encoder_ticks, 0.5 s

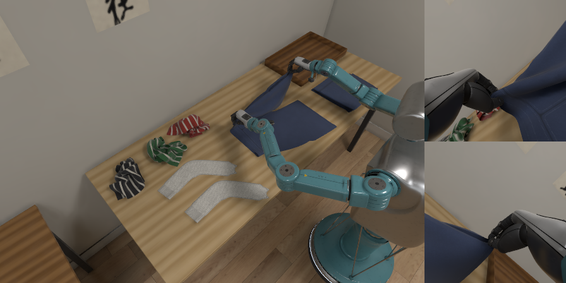R joints 76 23 -34 75 17 -60 30, 787 -240 197, 50 -2 -87, 87 -4 50, 0, tips 16 46 123, 22 57 126, 4 52 124. L joints 89 28 -81 67 20 -41 66, 798 187 100, 49 -2 -87, -87 3 -50, 0, tips 19 -43 123, 21 -59 126, 4 -53 124. Torso joints 189. Base. Camera 130 985 1223, 46 -43 -78, -70 -72 -2
2911,2312,1656,2906,2237,1362,2390,0,16,46,123,22,57,126,4,52,124,3063,2370,1127,2815,2280,1586,2797,0,19,-43,123,21,-59,126,4,-53,124,189,0,0,2048

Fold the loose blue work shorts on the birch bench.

2958,2257,1644,2784,2241,1425,2360,0,17,60,117,20,43,120,4,48,123,3069,2356,1129,2745,2303,1621,2769,0,17,-57,117,20,-43,120,4,-49,122,189,-20,4,2031
